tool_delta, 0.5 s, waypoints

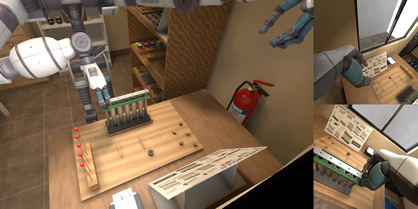R -234 561 589, 0 100 -1, 42 -1 -91, 20, tips 20 37 152, 34 77 154, 9 77 154. L 370 210 536, -53 85 4, -21 -18 96, 42, tips 22 -27 153, 30 -89 155, 6 -89 154. Base. Camera 807, 3 71 71, 100 -4 0

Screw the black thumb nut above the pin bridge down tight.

R501500499501500438506t500496500i500504500m500504500 L500500500500500500501t500500500i500501500m500499501 B500500500
